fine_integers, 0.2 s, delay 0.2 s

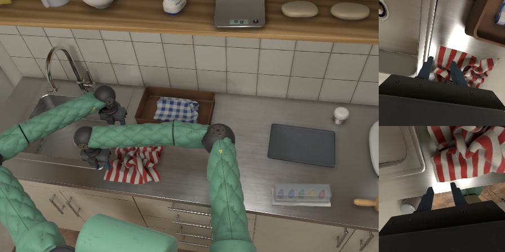R 560 378 89, 0 -2 -100, 5 -100 2, 42. L 773 376 89, 0 -3 -100, 2 -100 3, 42. Base. Camera -120 -258 1351, 58 19 -79, 20 -98 -10
55966,37753,8872,31168,767,44,4216,77290,37606,8919,31155,272,6,4239,0,0,0

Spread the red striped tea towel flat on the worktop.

56027,37991,4024,31160,908,25,4216,77445,37632,3912,31163,278,-1,4239,2,6,0
